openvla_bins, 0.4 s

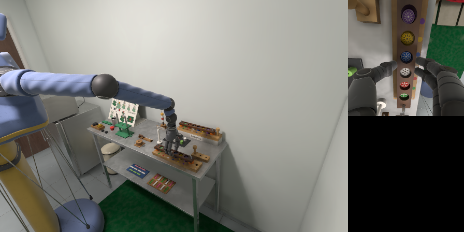R -5 252 1297, 5 91 41, -59 36 -72, 43, tips 0 -33 176, 15 32 178, -15 33 178. Base. Camera 1702, -8 -90 -43

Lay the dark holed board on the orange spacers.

128 128 128 128 128 128 85 128 126 128 128 131 128 128 131 128 128 128 128
